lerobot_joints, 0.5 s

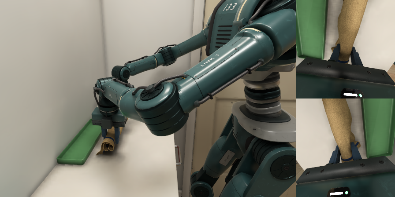R joints 61 25 -80 81 67 -76 -37, 497 -79 836, 4 13 -99, 100 2 4, 31. L joints 56 24 -74 83 62 -79 -33, 488 76 833, 4 -13 -99, -100 -3 -4, 31. Torso joints 449. Base. Camera 278 697 1208, 11 -94 -32, -99 -12 0
{"right_j1.pos": 60.7, "right_j2.pos": 24.7, "right_j3.pos": -79.7, "right_j4.pos": 80.9, "right_j5.pos": 67.0, "right_j6.pos": -75.8, "right_j7.pos": -36.7, "right_grip.pos": 28, "left_j1.pos": 56.2, "left_j2.pos": 24.2, "left_j3.pos": -74.2, "left_j4.pos": 82.7, "left_j5.pos": 62.2, "left_j6.pos": -79.2, "left_j7.pos": -33.5, "left_grip.pos": 28, "t1.pos": 448.7, "forward.pos": 0.0, "left.pos": 0.0, "turn_left.pos": 0.0}

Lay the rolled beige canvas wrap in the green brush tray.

{"right_j1.pos": 60.9, "right_j2.pos": 24.1, "right_j3.pos": -79.8, "right_j4.pos": 78.9, "right_j5.pos": 62.7, "right_j6.pos": -72.0, "right_j7.pos": -37.1, "right_grip.pos": 26, "left_j1.pos": 56.6, "left_j2.pos": 23.6, "left_j3.pos": -74.4, "left_j4.pos": 80.7, "left_j5.pos": 58.1, "left_j6.pos": -75.2, "left_j7.pos": -34.7, "left_grip.pos": 27, "t1.pos": 448.7, "forward.pos": -0.1, "left.pos": 0.0, "turn_left.pos": 0.0}
